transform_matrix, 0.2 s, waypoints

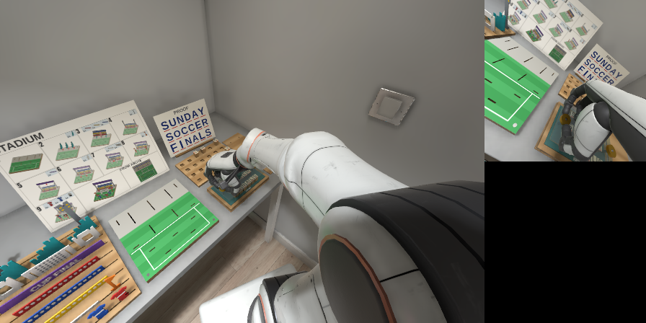R 474 7 42, 0 0 -100, 92 40 0, 8, tips 17 45 155, 31 86 157, 9 63 98, -14 59 88, -31 58 80. Camera 16 125 637, 66 -27 -70, -38 -92 0
matrix: -0.397 0.918 -0.004 0.474 0.918 0.397 -0.002 0.007 0.000 -0.004 -1.000 0.042; gripper: 0.008; thumb: 0.017 0.045 0.155; index: 0.031 0.086 0.157; middle: 0.009 0.063 0.098; ring: -0.014 0.059 0.088; little: -0.031 0.058 0.080

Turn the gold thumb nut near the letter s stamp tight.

matrix: -0.397 0.918 -0.005 0.474 0.918 0.397 -0.002 0.008 0.000 -0.005 -1.000 0.042; gripper: 0.000; thumb: 0.025 0.052 0.153; index: 0.026 0.081 0.154; ring: -0.014 0.059 0.087; little: -0.030 0.058 0.080
